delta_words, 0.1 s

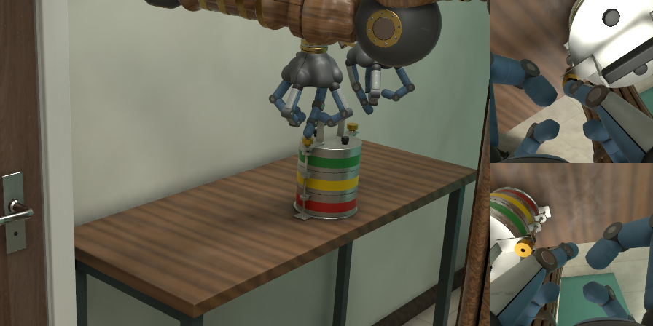R 325 490 1940, 0 100 1, 100 0 -7, 15, tips 0 0 178, 34 0 132, 0 34 132, -35 0 132. L 161 501 1753, -1 100 0, 58 0 82, 14, tips 0 -1 177, 34 0 132, 0 -34 132, -34 0 132. Camera 711, 1 32 95, 100 -4 0

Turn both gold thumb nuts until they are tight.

R left 1 down 1 near 1 ccw 1 open 1t500500501i500500500m500500501r500500501 L left 2 up 8 near 2 ccw 2 open 19t500518509i500500501m500500500r500500500
